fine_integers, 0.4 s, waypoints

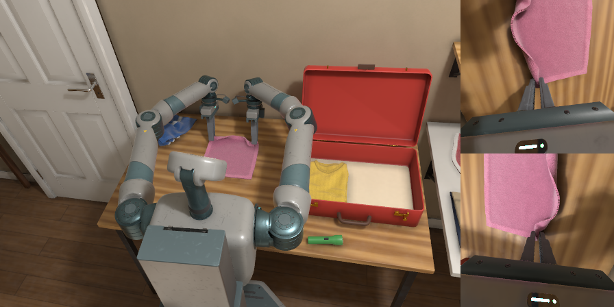R 689 -65 795, -31 2 -95, 95 -6 -31, 11. L 705 140 795, -31 2 -95, -95 6 31, 12. Base. Camera -574 -287 2050, 67 18 -72, 15 -98 -11
68922,-6477,79536,-21167,-19764,3107,1140,70525,13953,79549,19844,-21236,-3338,1228,0,0,0

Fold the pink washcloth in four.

69308,-6589,79428,-21158,-19753,3119,3794,70892,13983,79434,19840,-21234,-3341,3817,-1,-6,3
